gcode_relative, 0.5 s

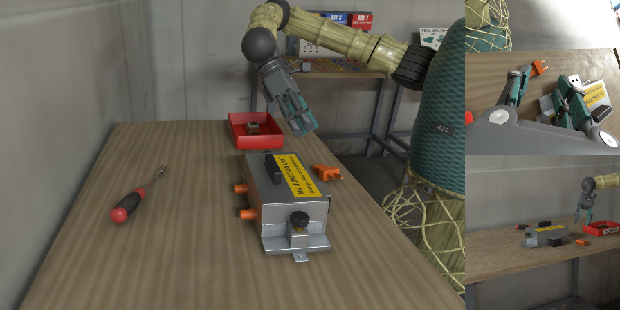R 624 -81 118, -24 63 -74, 73 62 28, 50. Base. Camera 1116 522 409, -40 -80 -44, -90 44 2

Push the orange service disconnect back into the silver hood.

G91 G1 X-31.3 Y-0.2 Z-22.9 A1.3 B16.7 C-32.6 S50.3
